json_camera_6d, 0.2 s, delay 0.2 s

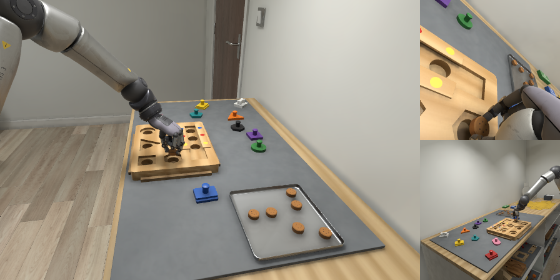R -110 29 733, -3 87 48, 96 17 -24, 12, tips 13 22 104, 13 56 105, 6 37 54, -8 35 49. Base. Camera 1250, 3 -88 -48
{"arm": {"position": [-0.110, 0.029, 0.733], "rotation": [0.293, -0.454, 0.842, 0.956, 0.169, -0.241], "gripper": 0.012, "thumb": [0.013, 0.022, 0.104], "index": [0.013, 0.056, 0.105], "middle": [0.006, 0.037, 0.054], "ring": [-0.008, 0.035, 0.049]}, "base": [0.000, 0.000, 0.000]}

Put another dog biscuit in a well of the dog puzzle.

{"arm": {"position": [-0.110, 0.046, 0.742], "rotation": [0.292, -0.455, 0.841, 0.956, 0.169, -0.241], "gripper": 0.000, "thumb": [0.013, 0.028, 0.103], "index": [0.013, 0.050, 0.104], "middle": [0.006, 0.037, 0.055], "ring": [-0.008, 0.034, 0.050]}, "base": [0.000, 0.000, 0.001]}
